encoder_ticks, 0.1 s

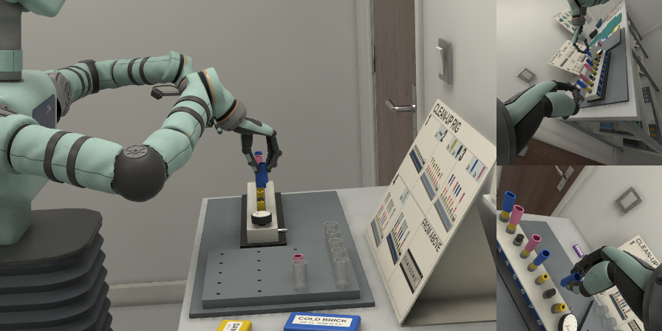R joints 75 43 -48 106 80 -101 83, 548 -59 146, 7 2 -100, 95 30 7, 10, tips 13 26 105, 20 50 105, 5 47 106. L joints 9 89 4 122 122 -53 -8, 429 288 144, 17 -20 -97, -62 74 -26, 0, tips 28 -65 80, 24 -92 102, 5 -34 53. Torso joints 238. Base. Camera 549 -1659 576, -2 97 -26, 100 0 -7
2902,2536,1498,3257,2962,900,2997,10,13,26,105,20,50,105,5,47,106,2152,3056,2089,3436,3438,1448,1959,0,28,-65,80,24,-92,102,5,-34,53,238,0,0,2048

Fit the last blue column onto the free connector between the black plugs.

2923,2506,1481,3254,2961,881,3036,0,14,35,103,19,46,104,5,43,104,2153,3056,2089,3437,3438,1449,1959,0,28,-66,79,24,-92,102,5,-34,53,238,0,0,2048
